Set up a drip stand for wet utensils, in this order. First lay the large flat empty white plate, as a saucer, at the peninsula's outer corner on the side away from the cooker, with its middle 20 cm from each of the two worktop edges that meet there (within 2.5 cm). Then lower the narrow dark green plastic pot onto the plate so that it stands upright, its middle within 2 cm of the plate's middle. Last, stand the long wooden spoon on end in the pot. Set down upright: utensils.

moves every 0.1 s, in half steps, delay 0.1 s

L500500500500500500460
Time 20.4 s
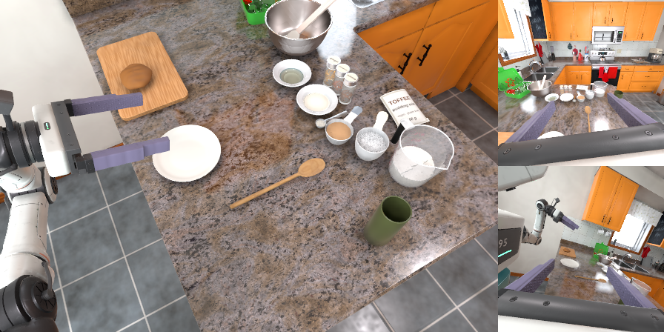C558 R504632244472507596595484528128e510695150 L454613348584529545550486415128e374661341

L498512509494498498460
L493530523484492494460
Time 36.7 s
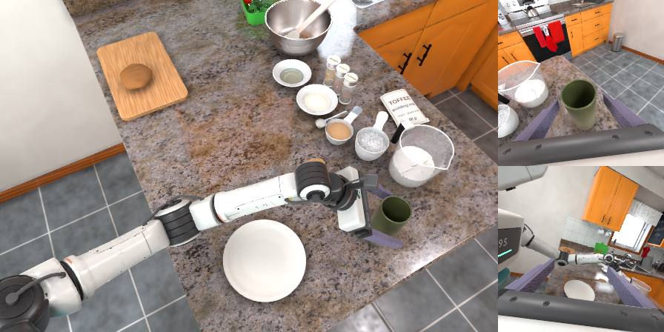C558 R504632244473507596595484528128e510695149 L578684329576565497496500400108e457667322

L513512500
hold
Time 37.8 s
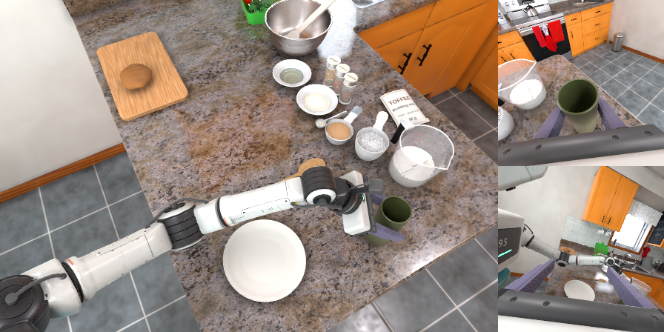C558 R504632244472507596595484528128e510695149 L581686328576564497496500400066e459667320

L494458498500500500495
L485448495
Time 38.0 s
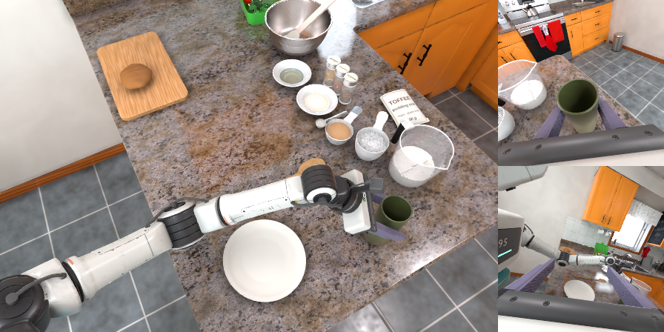C558 R504632244472507596595484528128e510695149 L580684328576564497496500400066e459666320

L478456495
L484472497
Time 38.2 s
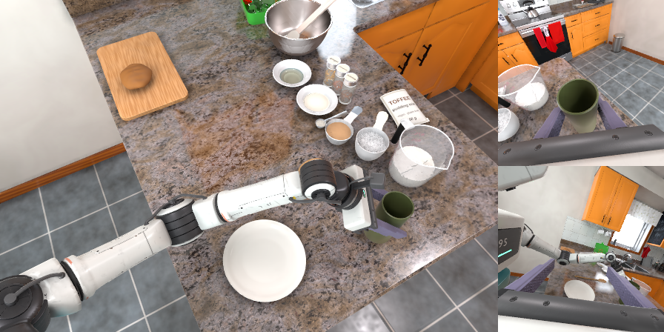C558 R504632244472507596595484528128e510695150 L578679328576565497496500400066e459665321

L493488499
hold
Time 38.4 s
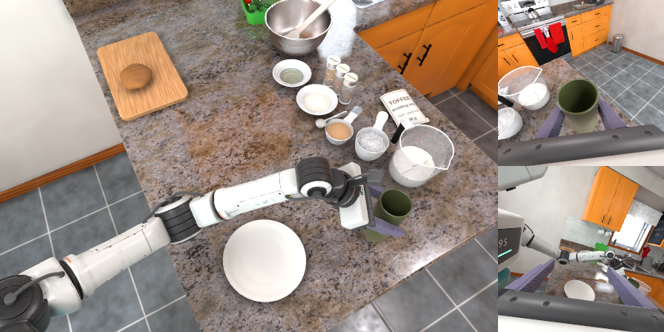C558 R504632244472507596595484528128e510695149 L577676328576565497496500400066e458664323

hold
L477498493
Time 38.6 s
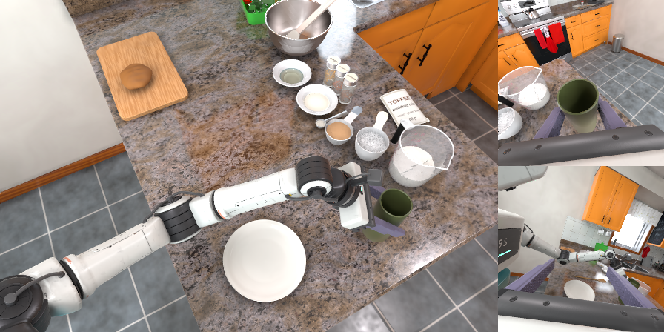C558 R504632244472507596595484528128e510695149 L577676328576564497496500400066e458664323

L452496488
L425494483
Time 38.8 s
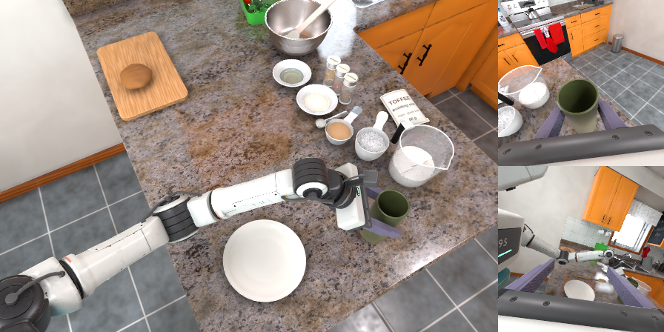C558 R504632244472507596595484528128e510695150 L574676327576564497496500400066e456665324

L408492479e436544529
L399494477
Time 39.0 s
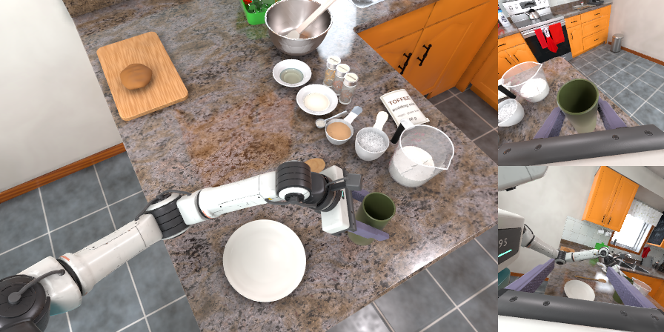C558 R504632244472507596595484528128e510695150 L565675325577564498496500400066e450669327

L398496478
L396498477
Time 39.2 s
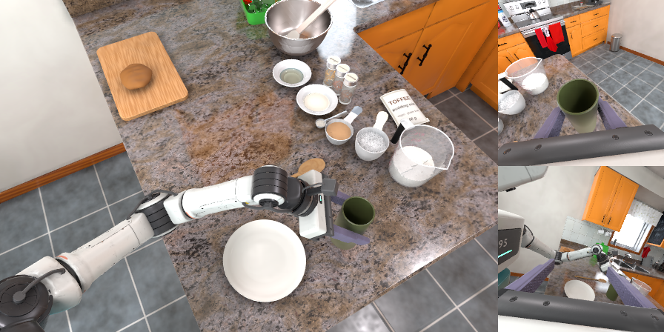C558 R504632244472507596595484528128e510696150 L554675322577564497496500400066e443674330

L396500477
L397500475
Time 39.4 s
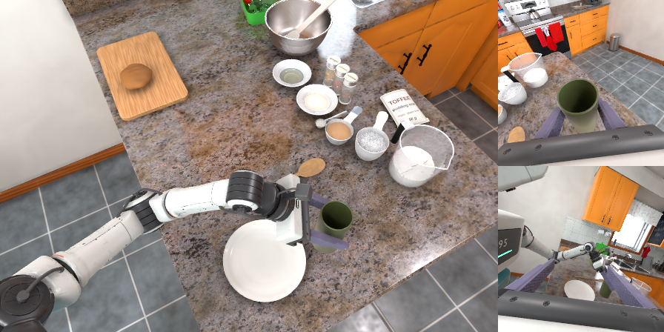C558 R504632244472507596594484528128e510696150 L543675320577564497496500400066e435677333

L399502477
L397504475e419514512
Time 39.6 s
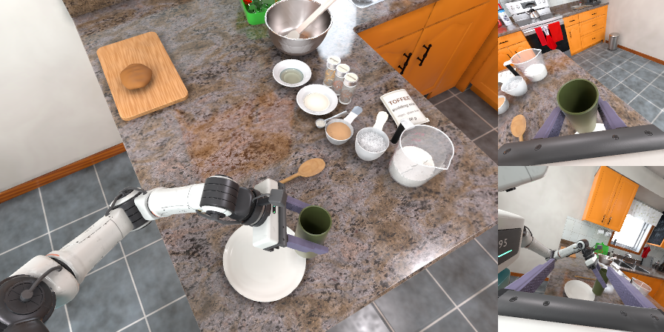C558 R504632244472507596594484528128e510696150 L532675317577564497496500400066e426679335

L400508478500500500500e415512506
L416522481
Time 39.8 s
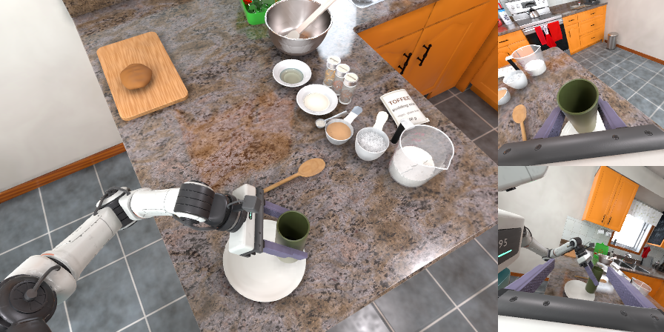C558 R504632244472507596594484528128e510695150 L521675315577564497496500400066e417680337

L436536485
L465542491
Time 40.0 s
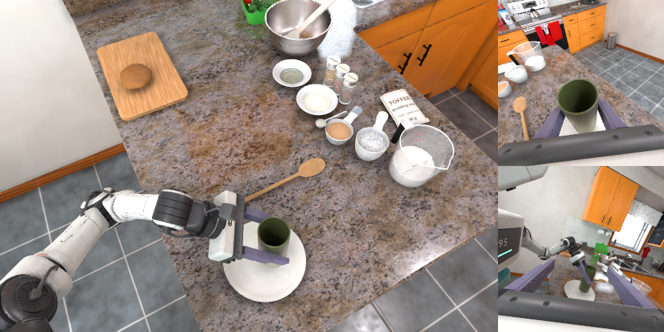C558 R504632244472507596594484528128e510695150 L512678313577564498496501400066e408681337

L489536498
L500522500
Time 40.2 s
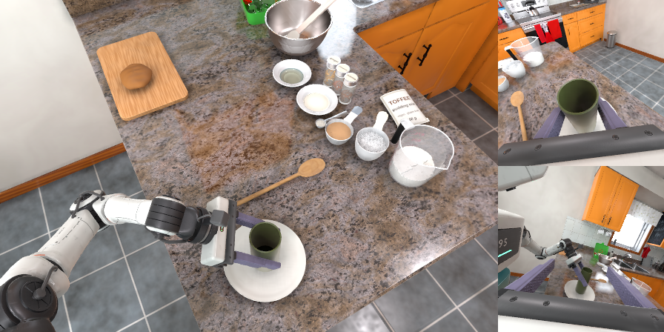C558 R504632244472507596595484528128e510695150 L510683312577564497496500400066e401683336

L500508500
hold
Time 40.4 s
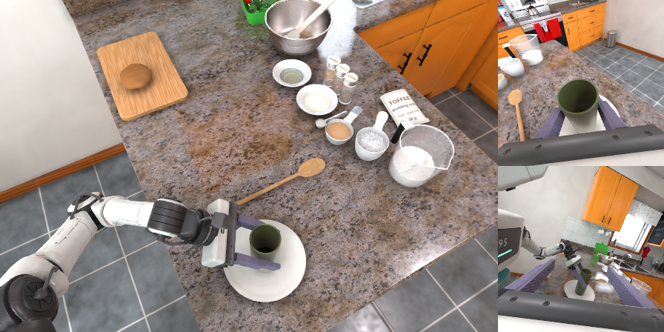C558 R504632244472507596595484528128e510695150 L510685312577564497496500400066e399683335

hold
L500500500
hold
L500502500500500500540
L500502500500500500540
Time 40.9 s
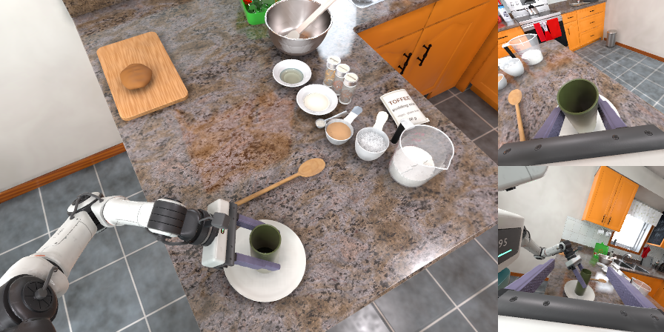C558 R504632244473507596595484528128e510695149 L510685312577564497496500400066e399683335

L500502500500500500540
L500500500500500500532
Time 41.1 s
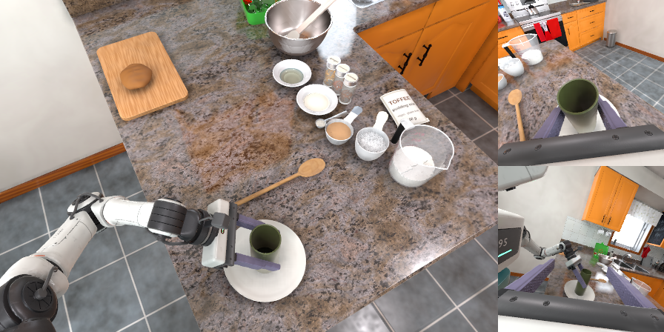C558 R504632244473507596595484528128e510695149 L510685312577564497496500400076e399683335

hold
hold
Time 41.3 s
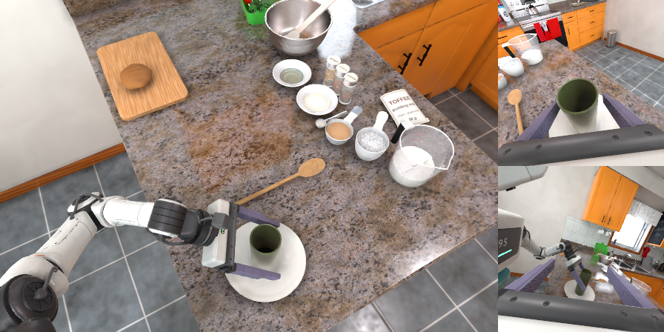C558 R504632244473507596595484528128e510695149 L510685312577564497496500400106e399683335

L497498500
L479488500
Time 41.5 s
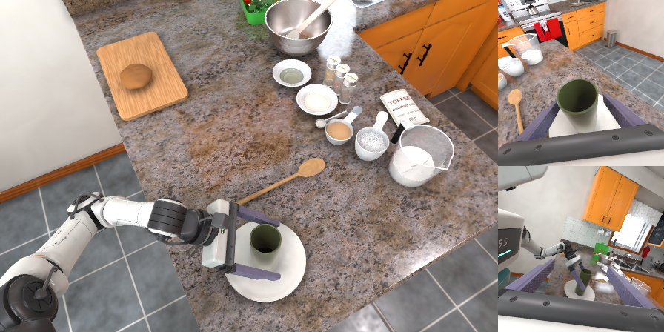C558 R504632244473507596595484528128e510695149 L510685312577564497496500400108e399683335

L455476503
L430464511
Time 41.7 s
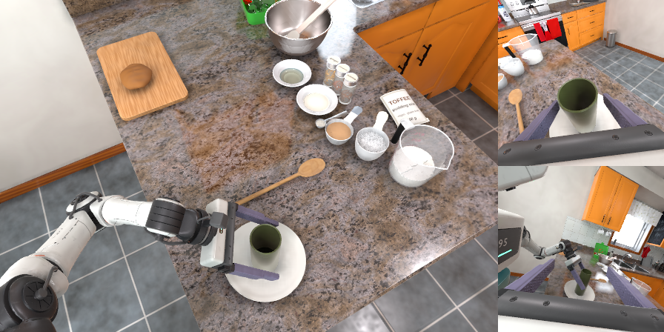C558 R504632244472507596595484528128e510695149 L508684312577564497496500400108e398683336

L416458521500498500460e420466505
L418468546499496502460e420484486
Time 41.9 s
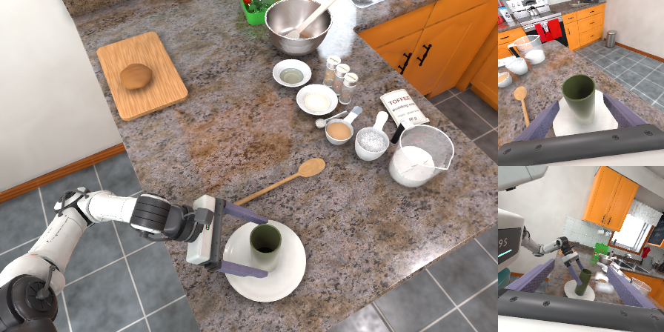C558 R504632244472507596595484528128e510695150 L501680313577564497497500400108e390679337

L432482573499492502460
L460496595499482504500
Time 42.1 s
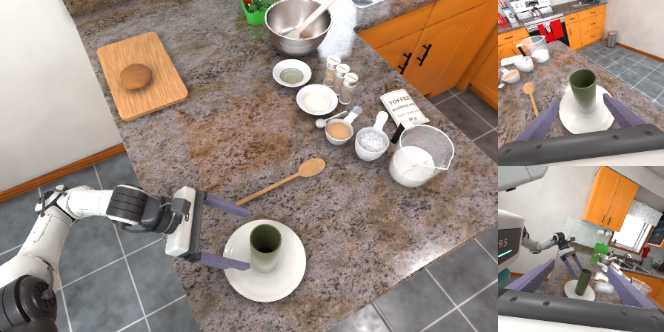C558 R504632244472507596595484528128e510696150 L491676317577564498498500400108e381677336

L490506607499474507460
L524516607499466507470
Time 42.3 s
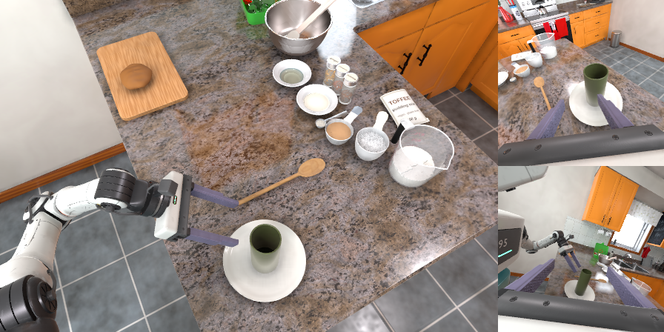C558 R504632244472507596594484528128e510696150 L487675327576565502503499400070e377678333

L547526598499460507500
L554540588499458507500e548476530
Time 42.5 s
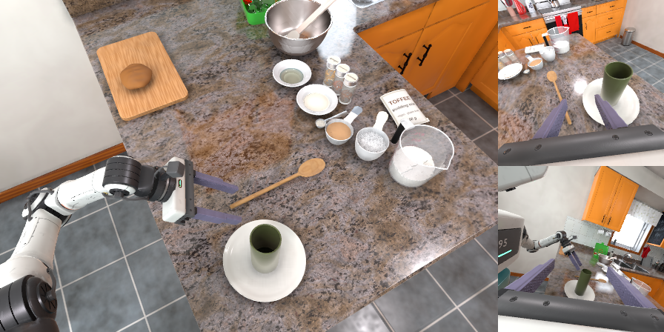C558 R504632244472507596595484528128e510696150 L489677339574567510515499401068e378675336

L549548579500462506500e559506514
L539546559499470504500e553520503
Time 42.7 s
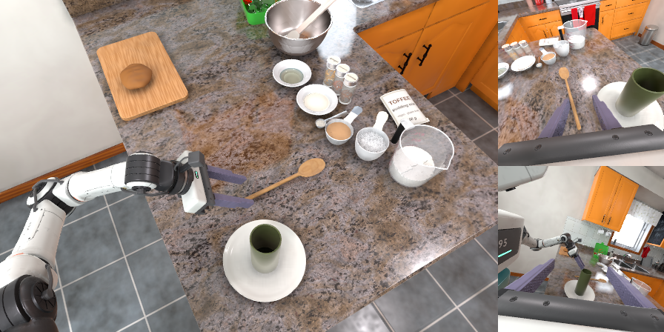C558 R504632244473507596595484528128e510695149 L494681349569569521530499405045e383672339

L527536542500478503500
L515522523502488501500
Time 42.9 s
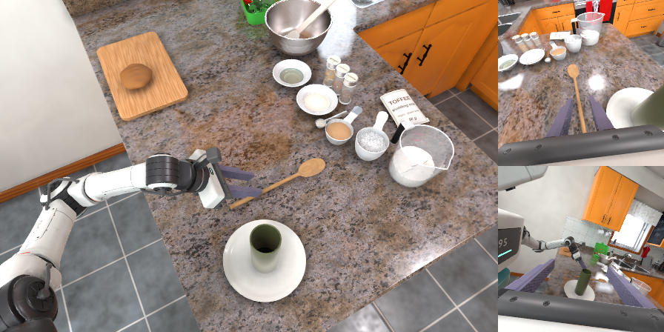C558 R504632244473507596595484528128e510695149 L499686356565571528541499409040e389674340

L506508508500494500500
L503502503500498500500
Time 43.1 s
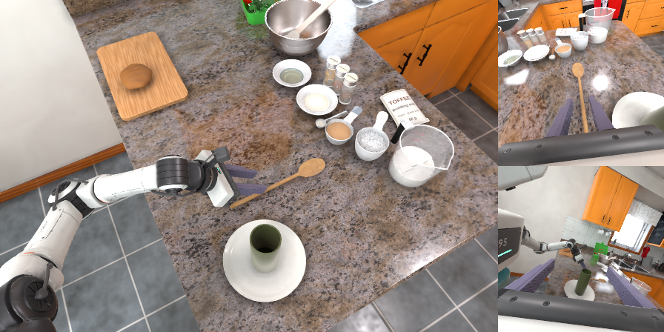C558 R504632244473507596595484528128e510695149 L500689358563571532546500411040e391675340

L502500501
hold
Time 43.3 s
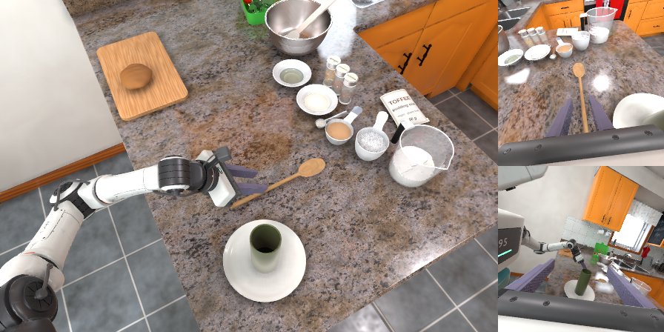C558 R504632244473507596595484528128e510695149 L501689359562571533547500411040e392675340

hold
L503518500
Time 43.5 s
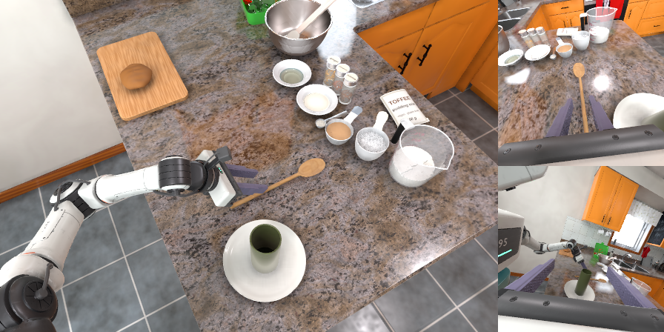C558 R504632244473507596595484528128e510695149 L501689359562571533546500411040e392675340

L507540501
L509554502
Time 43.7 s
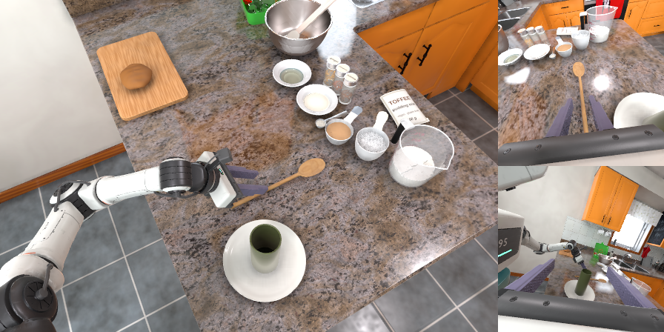C558 R504632244472507596595484528128e510695149 L501691359562571533546500411040e392676339

L510558503
L506548502
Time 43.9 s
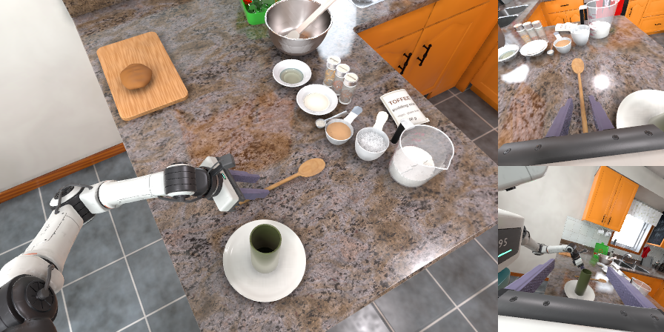C558 R504632244472507596595484528128e510695149 L502698359562571533546500411040e391678338

L502530501501500498500
L500514500
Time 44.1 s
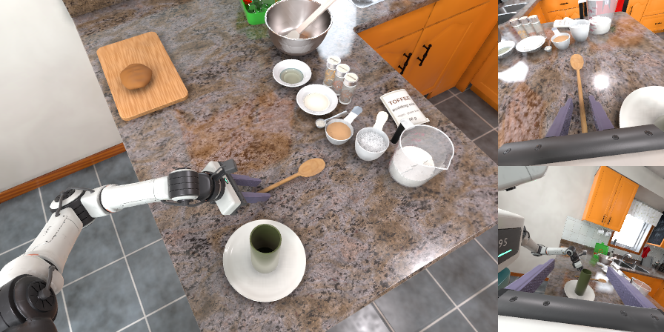C558 R504632244472507596595484528128e510695149 L503702360562571533547500411040e390680337

hold
hold
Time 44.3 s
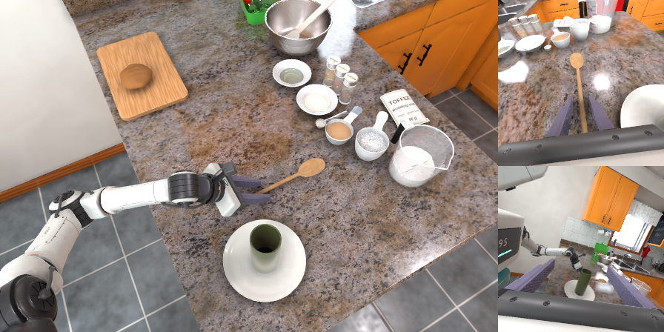C558 R504632244473507596595484528128e510695149 L503703359563570533546500411040e390681336

L498500499500500500460
hold
hold
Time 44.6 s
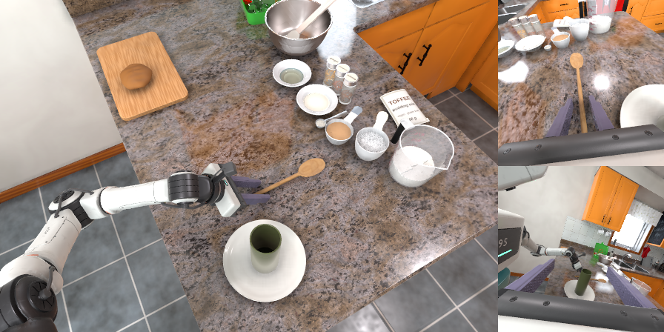C558 R504632244473507596595484528128e510695149 L503703359563570533546500411040e389681336

hold
hold
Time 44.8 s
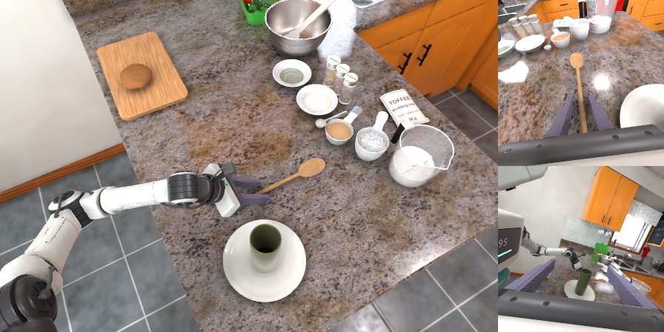C558 R504632244472507596595484528128e510695149 L503703359563570533546500411029e389681336

hold
hold
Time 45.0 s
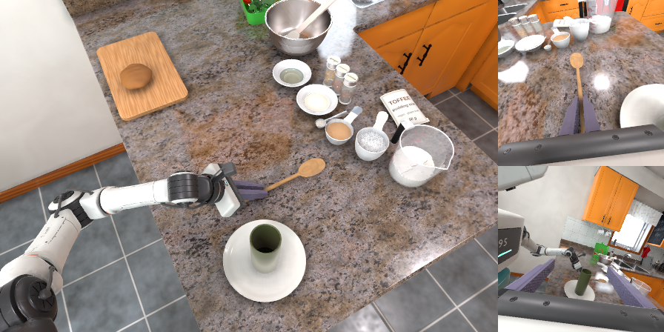C558 R504632244473507596595484528128e510695149 L503703359563570533546500411011e389681336

hold
L502498501
L502482501
L500464500
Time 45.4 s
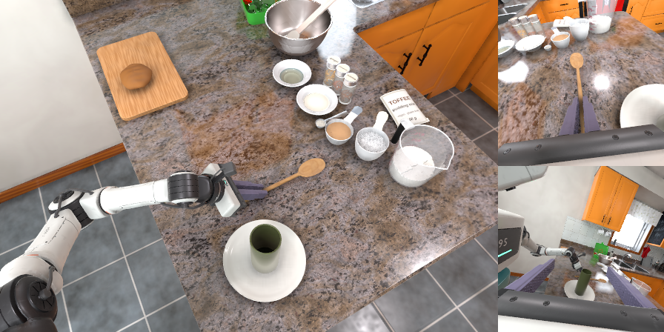C558 R504632244473507596595484528128e510695149 L503703359563570533546500411010e390681336

L500442500
L500432500
